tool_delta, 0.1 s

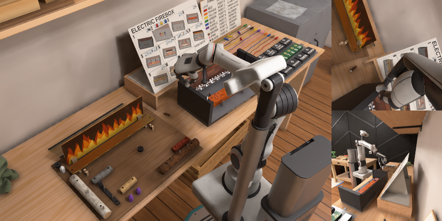R 105 980 1269, 14 91 39, -94 0 33, 5, tips 22 47 176, 23 82 178, 9 64 89, -14 61 80, -31 60 72. Base. Camera 1199, 0 68 73, 100 0 0

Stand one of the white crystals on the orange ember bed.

R451481518501499500496t502510498i501490497m500500500r500500500l501500500 B500500500
